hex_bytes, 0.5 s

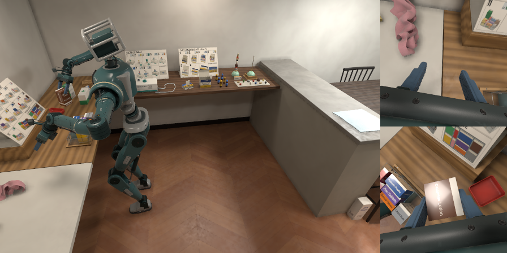R -917 743 1470, -25 82 -51, -90 -1 43, 58. L -799 783 932, -64 77 -1, -2 0 100, 66. Base. Camera 1776, 0 58 81, 100 -1 0

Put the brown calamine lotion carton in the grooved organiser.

83945289EAAB7FD438913800800800800800800661800800800
